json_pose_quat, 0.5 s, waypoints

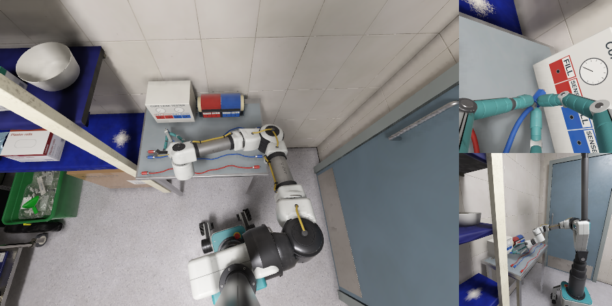R 654 150 67, 84 20 -50, 44 -78 43, 7, tips 0 -10 198, 8 5 198, -9 6 199. Base. Camera 149 -20 944, 34 -10 -93, -28 -96 0
{"arm": {"position": [0.654, 0.150, 0.067], "rotation": [0.072, 0.804, 0.320, 0.496], "gripper": 0.007, "thumb": [0.000, -0.010, 0.198], "index": [0.008, 0.005, 0.198], "middle": [-0.009, 0.006, 0.199]}, "base": [0.000, 0.000, 0.000]}

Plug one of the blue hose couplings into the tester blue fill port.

{"arm": {"position": [0.663, 0.113, 0.069], "rotation": [0.169, 0.851, 0.158, 0.471], "gripper": 0.000, "thumb": [0.000, -0.005, 0.197], "index": [0.001, 0.001, 0.196], "middle": [-0.002, 0.001, 0.196]}}
